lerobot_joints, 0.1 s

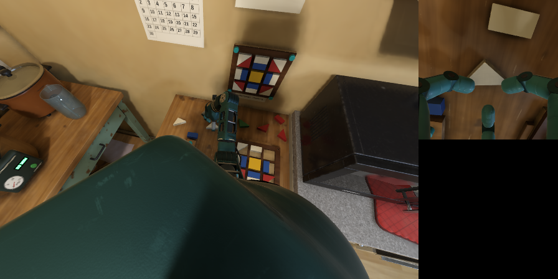R joints -48 31 77 35 -88 122, 363 411 43, 0 -1 -100, 36 -93 1, 40, tips 0 -28 137, 24 14 137, -24 14 137. Torso joints 726. Base. Head 54 62. Camera 68 53 742, 27 37 -89, 81 -59 0
{"j1.pos": -48.3, "j2.pos": 30.9, "j3.pos": 77.3, "j4.pos": 34.7, "j5.pos": -88.3, "j6.pos": 122.4, "grip.pos": 27, "thumb_x.pos": 0.0, "thumb_y.pos": -28.5, "thumb_z.pos": 136.8, "index_x.pos": 24.1, "index_y.pos": 13.9, "index_z.pos": 136.6, "middle_x.pos": -24.4, "middle_y.pos": 14.1, "middle_z.pos": 136.8, "t1.pos": 726.5, "forward.pos": 0.0, "left.pos": 0.0, "turn_left.pos": 0.0, "pan.pos": 53.7, "tilt.pos": 62.4}

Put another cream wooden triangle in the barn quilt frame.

{"j1.pos": -49.0, "j2.pos": 32.0, "j3.pos": 73.0, "j4.pos": 35.3, "j5.pos": -85.5, "j6.pos": 120.2, "grip.pos": 27, "thumb_x.pos": 0.0, "thumb_y.pos": -28.4, "thumb_z.pos": 136.7, "index_x.pos": 23.3, "index_y.pos": 13.5, "index_z.pos": 136.5, "middle_x.pos": -24.0, "middle_y.pos": 14.1, "middle_z.pos": 136.7, "t1.pos": 726.4, "forward.pos": 0.0, "left.pos": 0.0, "turn_left.pos": 0.0, "pan.pos": 53.6, "tilt.pos": 62.4}
